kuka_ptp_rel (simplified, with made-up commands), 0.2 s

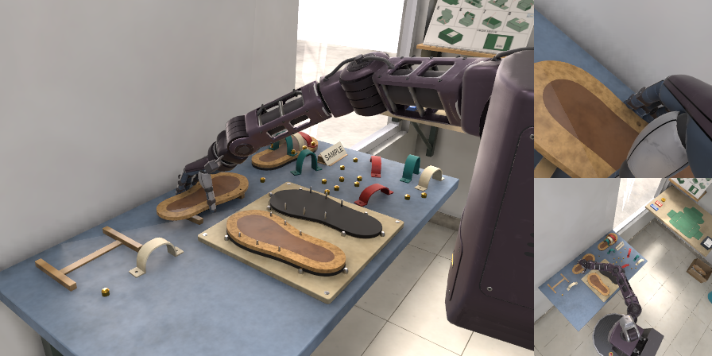R joints 82 42 -115 59 66 -24 54, 658 -303 26, 9 6 -99, 99 -15 8, 81, tips 13 -10 103, 17 88 104, 3 87 105, -11 89 102, -23 82 89. Torso joints 716. Base. Camera 120 418 513, 41 -80 -44, -89 -46 2

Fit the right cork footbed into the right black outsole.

PTP_REL {A1 2.74, A2 5.55, A3 -0.12, A4 8.17, A5 -1.77, A6 -1.09, A7 -0.68}
GRIP(69.6)
